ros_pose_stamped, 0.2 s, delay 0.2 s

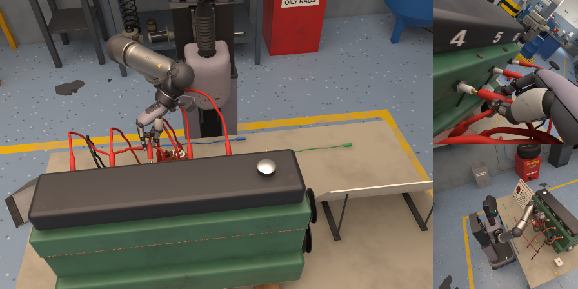R 529 -196 344, 31 -6 -95, 23 -96 14, 0, tips 18 37 102, 18 58 108, 5 28 62, -8 29 82. Base. Camera 1282 -71 1102, -69 5 -72, 11 99 -4
pose: {position: {x: 0.5293, y: -0.1961, z: 0.3436}, orientation: {x: 0.979, y: 0.127, z: 0.151, w: 0.052}}
gripper: {position: 0.0000}
thumb: {thumb_x: 0.0185, thumb_y: 0.0373, thumb_z: 0.1025}
index: {index_x: 0.0178, index_y: 0.0577, index_z: 0.1082}
middle: {middle_x: 0.0046, middle_y: 0.0283, middle_z: 0.0619}
ring: {ring_x: -0.0078, ring_y: 0.0291, ring_z: 0.0816}
base: {forward: 0.0000, left: 0.0000, turn_left: 0.000}

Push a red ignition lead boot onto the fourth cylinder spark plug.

pose: {position: {x: 0.5400, y: -0.1956, z: 0.3354}, orientation: {x: 0.979, y: 0.130, z: 0.151, w: 0.050}}
thumb: {thumb_x: 0.0205, thumb_y: 0.0433, thumb_z: 0.1005}
index: {index_x: 0.0184, index_y: 0.0512, index_z: 0.1071}
middle: {middle_x: 0.0044, middle_y: 0.0287, middle_z: 0.0645}
ring: {ring_x: -0.0078, ring_y: 0.0261, ring_z: 0.0766}
base: {forward: 0.0000, left: -0.0002, turn_left: 0.000}
